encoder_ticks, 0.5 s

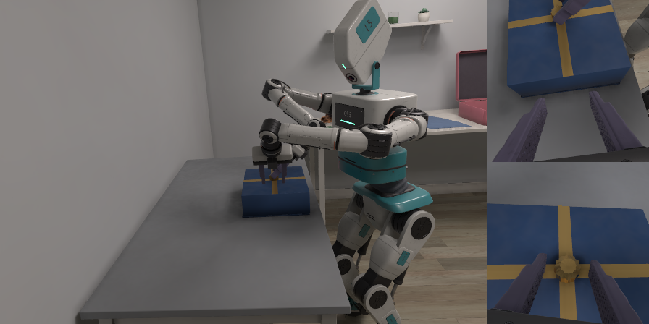R joints 112 15 -115 132 -112 97 145, 414 -136 126, 59 -34 -73, -49 -87 0, 60. L joints 93 34 -85 72 -56 86 -72, 511 89 186, -21 -54 -82, -93 37 0, 60. Torso joints 313. Base. Camera 966 1265 648, -27 -92 -29, -95 31 -8
3321,2223,741,3546,776,3155,3700,60,3103,2432,1081,2868,1406,3026,1227,60,313,0,0,2048

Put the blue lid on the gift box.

3456,2382,832,3639,905,3180,3587,60,3102,2432,1081,2867,1406,3026,1226,60,314,0,0,2048
